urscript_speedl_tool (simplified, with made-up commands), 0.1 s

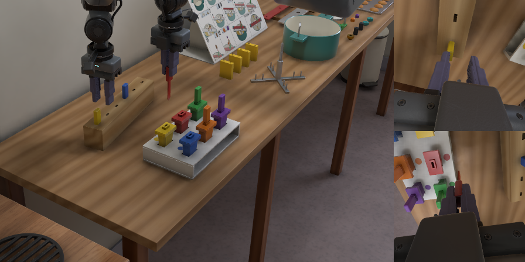R -45 757 1517, -1 100 0, -88 -1 48, 11. L -222 820 1461, 0 100 0, 93 -1 -38, 30. Base. Camera 969, 2 53 85, 100 -4 0

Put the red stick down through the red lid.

right: speedl(in_tool([0.060, -0.150, 0.006, 0.01, -0.03, 0.11]), a=5)
right: rq_move(255)
left: speedl(in_tool([-0.025, -0.048, 0.006, 0.03, -0.02, -0.03]), a=5)
left: rq_move(174)
set_base([0.000, 0.000, 0.00])
